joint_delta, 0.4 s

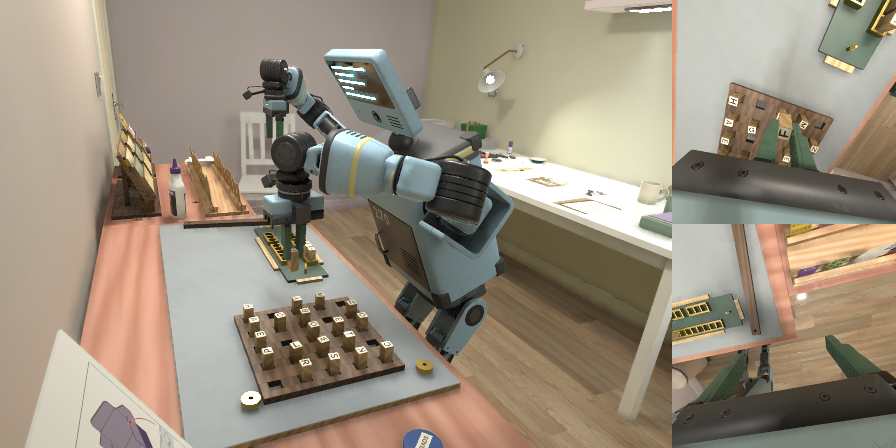R joints 168 62 -105 105 -55 116 -132, 365 -350 1258, 0 0 -100, 0 -100 0, 110. L joints 147 48 -108 95 -68 96 -39, 501 284 1134, 0 0 -100, -99 -12 0, 16. Torso joints 437. Base. Camera 761 1087 1509, -38 -86 -35, -92 39 4

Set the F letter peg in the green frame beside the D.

R501500501500501501500500 L510421526574546463618484 B500500500
